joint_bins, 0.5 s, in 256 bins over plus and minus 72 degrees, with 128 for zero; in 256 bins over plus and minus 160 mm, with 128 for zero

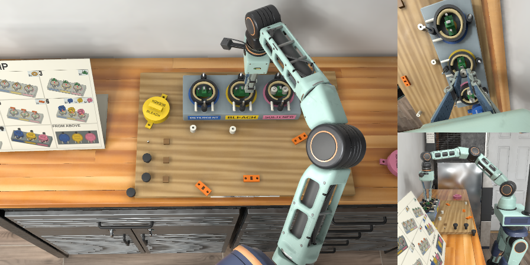R joints 28 46 56 69 -37 83 -66, 612 19 125, 0 0 -100, 100 0 0, 18. Torso joints 440. Base. Camera -56 188 1239, 42 -1 -91, -1 -100 1

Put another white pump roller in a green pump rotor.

128 129 127 131 127 124 129 18 128 128 128 128
